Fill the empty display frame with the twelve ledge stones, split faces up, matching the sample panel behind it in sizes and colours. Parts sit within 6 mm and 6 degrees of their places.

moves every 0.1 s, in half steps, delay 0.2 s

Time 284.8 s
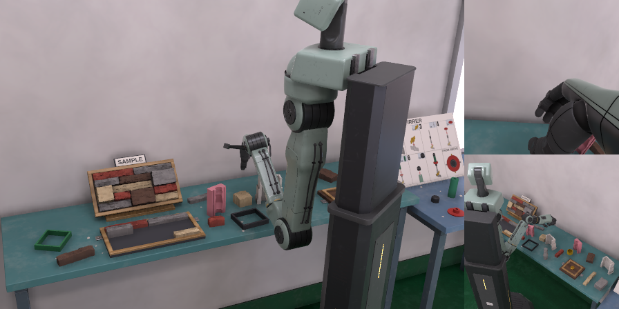C523 R519710732487590542517461590039t519527649i531585650m508585650r486548580e552718614

R604502520501520497500
R604502515501520497500
R603500512501520497500
R605500506501522497500
R605500502500522496500
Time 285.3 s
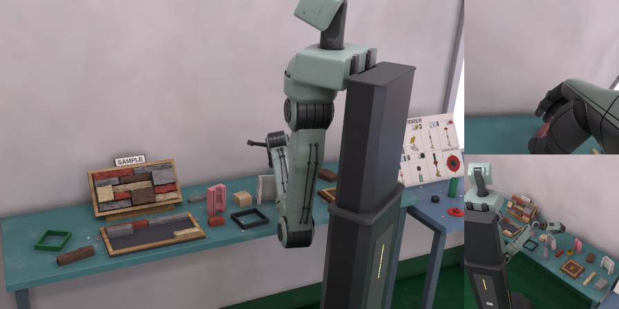C523 R548710738497590543533460586039t519527649i531585650m508585650r486548580e553718614

R605500497500522496500
R605500493499524498500
R603502489500524500500
R602504487500524500500
R604506491500524500500
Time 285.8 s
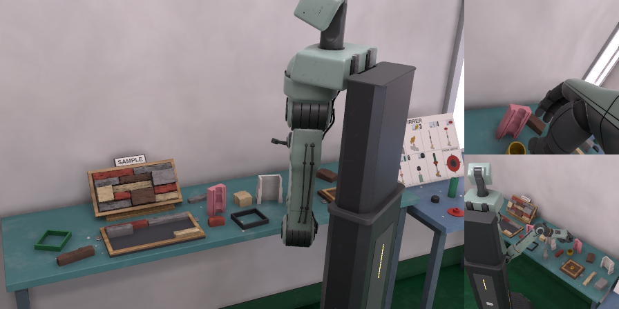C523 R578710738507590543549459577039t519527649i531585650m508585650r486548580e556718616

R604506496498524501500
R603508503496524502500
R604512509496524502500
R604514515497526504500
R603516518495526504500
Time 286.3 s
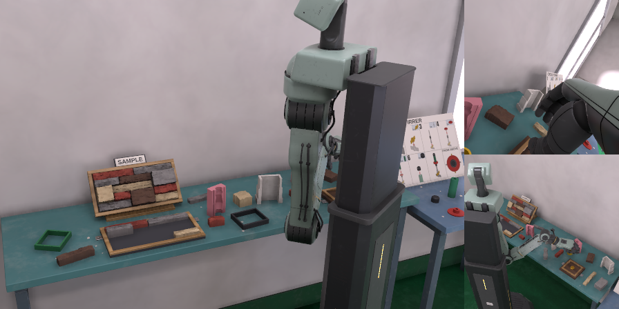C523 R607711737514591540566461565039t519527649i531585650m508585650r486548580e560717621

R602516521495524504500
R602518525496522506500
R599520529496522506500
R596520530495522504500
R584516529495520504500
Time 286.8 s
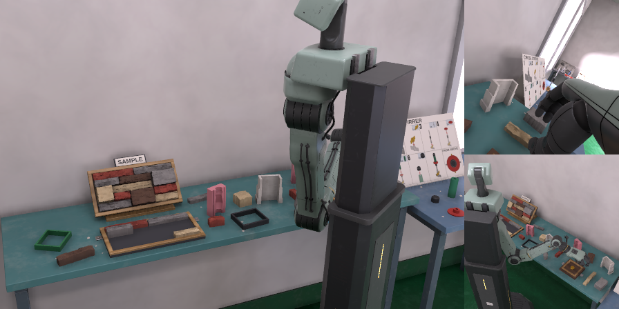C523 R636716741517593533581468549039t519527649i531585650m508585650r486548580e570713636

R566512524497516504500
R535508514499510503500
R509502505
hold
hold
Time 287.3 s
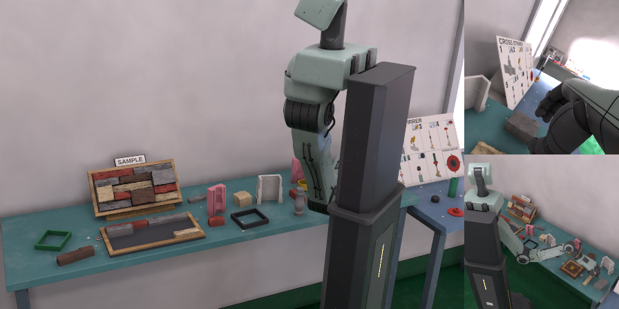C523 R657720747517595527589473537039t519527649i531585650m508585650r486548580e580706648

hold
hold
R491516504489500505500
R480534509479500512500
R475542514475500516500
